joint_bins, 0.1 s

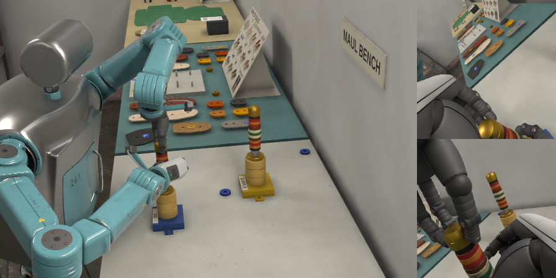R joints 87 47 -83 127 98 -22 54, 379 35 169, -54 74 -41, 81 59 0, 15, tips 16 26 124, 16 67 125, 6 45 63. L joints 139 -1 -101 91 136 -115 -163, 378 39 229, 0 0 -100, 35 -94 0, 23, tips 16 -27 124, 21 -64 126, 4 -66 125. Torso joints 193. Base. Camera 844 -1277 902, -23 87 -43, 97 23 -5

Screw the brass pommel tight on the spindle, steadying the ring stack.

128 128 128 128 128 128 128 0 128 128 128 128 128 128 128 128 128 128 129 128 129 128 129 129 63 128 132 129 128 125 129 128 126 128 128 128 128 128
